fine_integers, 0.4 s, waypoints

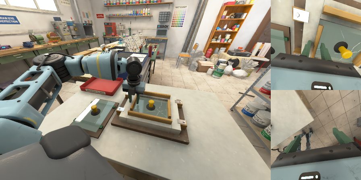R 429 -350 197, 0 0 -100, 0 -100 0, 110. L 505 278 71, 0 0 -100, 34 -94 0, 32. Base. Camera 192 50 428, 66 46 -59, 57 -82 0
42853,-34959,19683,31415,-20,11,11000,50530,27793,7131,30926,5463,-16,3171,0,0,0

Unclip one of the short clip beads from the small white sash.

42854,-34956,19681,31415,-20,10,11000,50537,27758,7203,30926,5457,-3,0,4,1,0
